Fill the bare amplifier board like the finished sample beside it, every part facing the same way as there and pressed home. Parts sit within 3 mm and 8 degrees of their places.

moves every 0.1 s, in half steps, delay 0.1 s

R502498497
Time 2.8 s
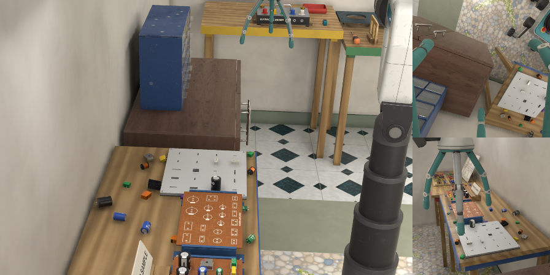C527 R559680791500600500481500402175t500404700i583548700m417548700e648599797

B501501504
B503504513
B506507526
R497496494 B508511539
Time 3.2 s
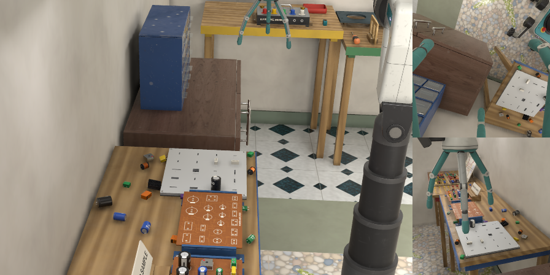C527 R555680788500600499483499401175t500404700i583548700m417548700e644599797

B511514551
B513517560
B514519566
B515520571
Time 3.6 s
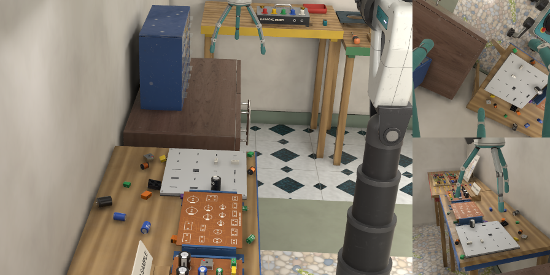C527 R527680767500600500500500400175t500404700i583548700m417548700e617598791

B515520574
B515520574
B515519571
B514518565
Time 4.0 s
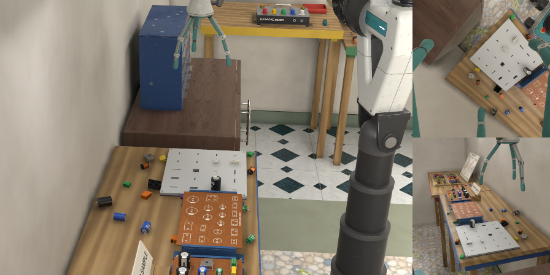C527 R496680732500600500522500403175t500404700i583548700m417548700e579598776

B512516557
B510513548
B508510537
B505507524
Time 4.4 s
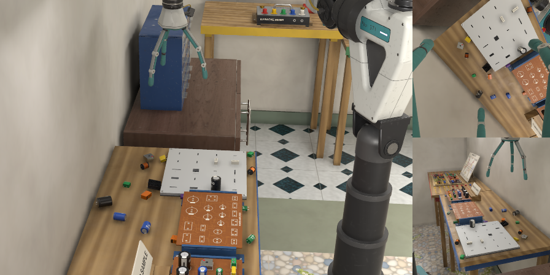C527 R479680702500600500538500408175t500404700i583548700m417548700e552599758

B502503511
hold
hold
hold
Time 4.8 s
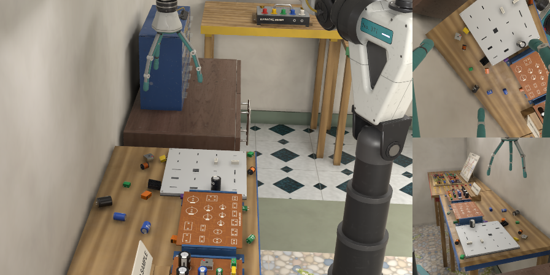C527 R477680696500600500541500409175t500404700i583548700m417548700e545599753

hold
hold
hold
hold
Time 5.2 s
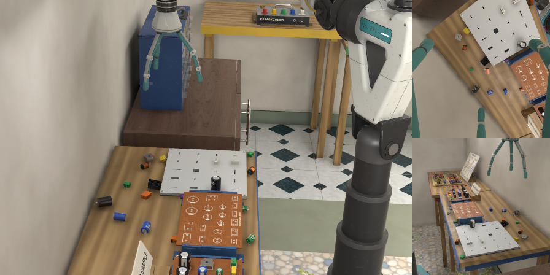C527 R476680697500600500541500409175t500404700i583548700m417548700e545599753

hold
hold
R504494498e502496501
R504482498e503458495
R504466498e504420489
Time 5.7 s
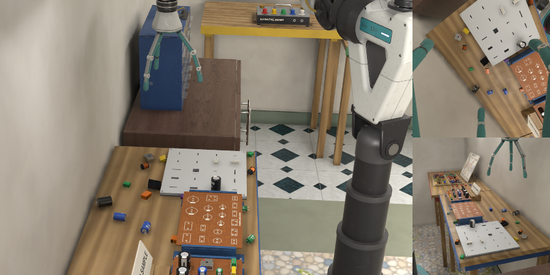C527 R477680697500600500541500409175t500404700i583548700m417548700e545598753

R501454498e504398484
R501454498e503402483
R503468499e503422483
Re502452488
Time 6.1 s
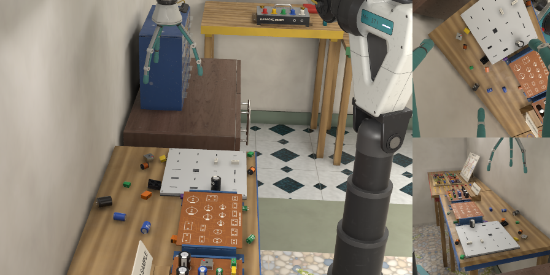C527 R477674696500600500541500409175t500404700i583548700m417548700e546582750

hold
hold
hold
R515484497
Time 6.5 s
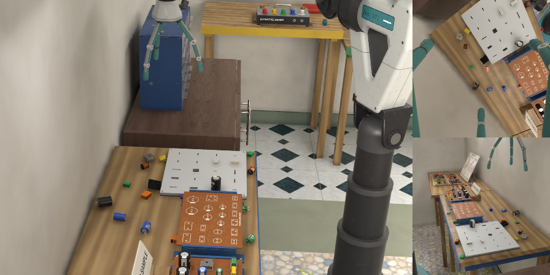C527 R477672697500600500541500409175t500404700i583548700m417548700e546575748

R530472496
R556468495
R579474494
R601486495
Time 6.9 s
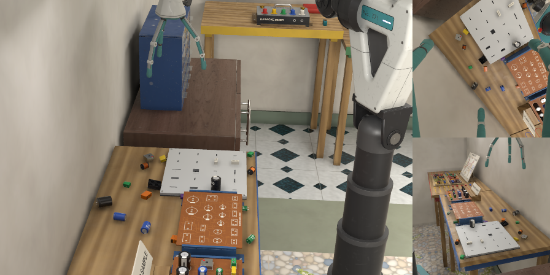C527 R480669696500600500541500409175t500404700i583548700m417548700e549574749

R613498495
R610508493
R598514493
R576518495
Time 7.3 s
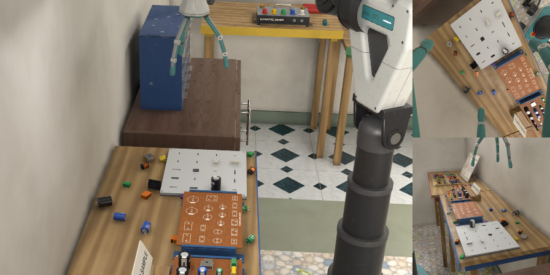C527 R498668696499600500541500409175t500404700i583548700m417548700e561570753

R558520496
R536514497
hold
hold
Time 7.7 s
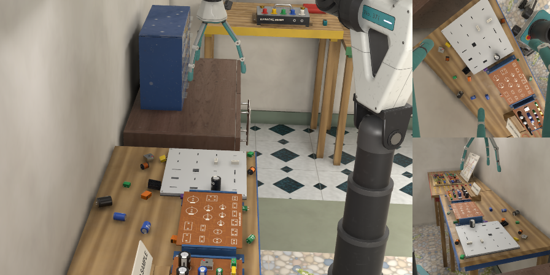C527 R509672695500600500541500409175t500404700i583548700m417548700e568567754

hold
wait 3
R503496495
hold
R505496496
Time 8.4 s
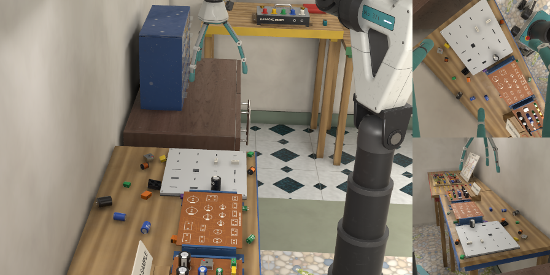C527 R509672695500600500541500409175t500404700i583548700m417548700e568567754

hold
hold
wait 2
R504498493498498499500
R505502482494496499500e501502503
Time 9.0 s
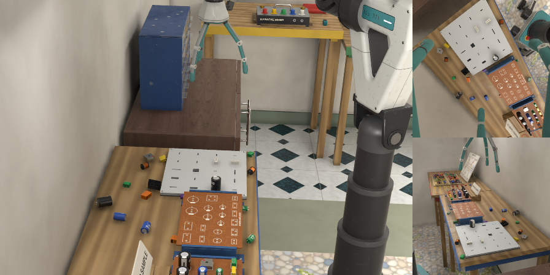C527 R509672695500600500541500409175t500404700i583548700m417548700e568567754

R508504465488492498500e498504503
R511508449480488498500e495510504
R513510429471482498500e494514506
R514508411462480499500e494516506
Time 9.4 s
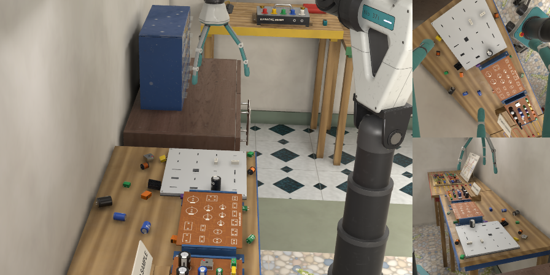C527 R510673688502600492546492411175t500404700i583548700m417548700e567567754

R513504397454478499500e492520507
R509500386450478504500e491524508
R503494377444480510500e489528507
R491486373441484515500e489534512
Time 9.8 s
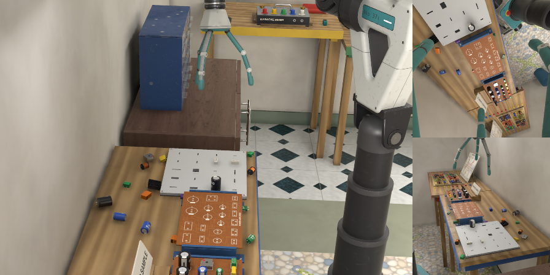C527 R512674669504594466557470423175t500404700i583548700m417548700e565570754

R475478378440488521500e488538514
R454472387440496528500e486544513
R430470401445506536500e486548513
R408474423453516542500e487554515
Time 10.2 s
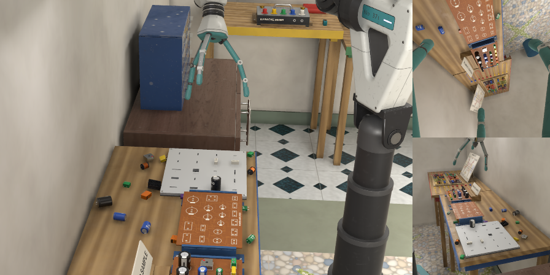C527 R507669647497577436566454441175t500404700i583548700m417548700e561575756

R393484449464526547500e488562516
R383500480478534547500e490566517
R383524507492540542500e486568513
R391550535508544534500e488574514
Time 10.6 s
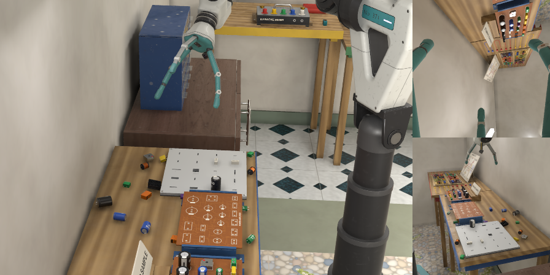C527 R486666638469559425569460440175t500404700i583548700m417548700e558584757

R406576552520546525500e484578512
R425596559526548510500e478590506
R447606548525548493500e472606500
R473612524520548477500e462616490
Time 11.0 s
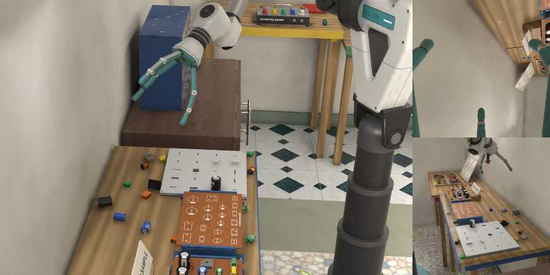C527 R468679649444560443555475420175t500404700i583548700m417548700e555596759

R503614495516544463500e453620478
R535616467517536454500e439614466
R564610449520524449500
R587600439525510448500
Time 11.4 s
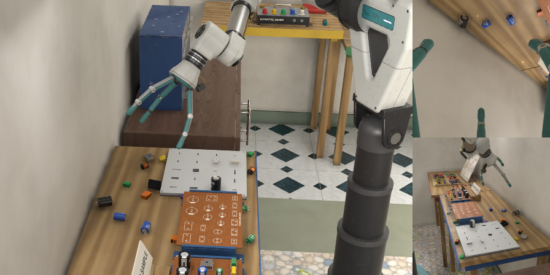C527 R469700650447576462529474408175t500404700i583548700m417548700e547617756

R605588436530500448500e426576433
R613568442534490452500e430558433
R615550450534484457500e433542432
R611534462532478463500e441532434
